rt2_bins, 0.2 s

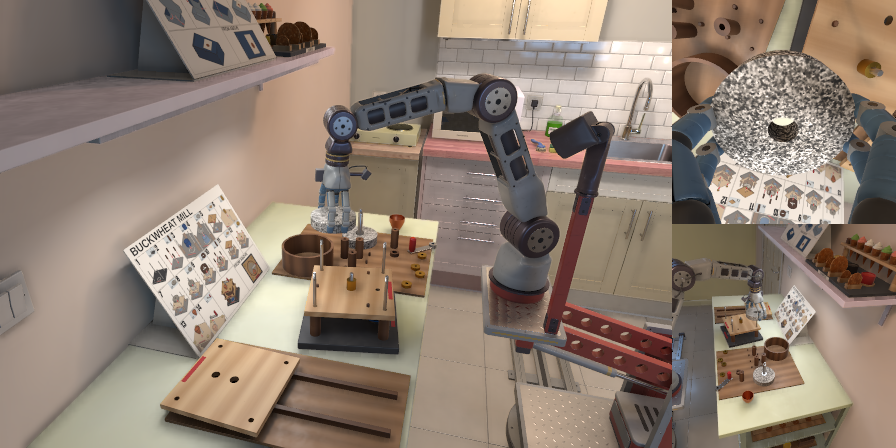R 833 240 236, 5 4 -100, -45 89 1, 104, tips 19 -60 147, 18 60 147, -18 58 147, -18 -62 147. Base. Camera 554 1312 746, 22 -88 -43, -97 -25 1

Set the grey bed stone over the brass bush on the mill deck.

0 107 158 132 129 127 140 74 128 128 128 128 128 128 128 128 128 128 128 128 128 128 128
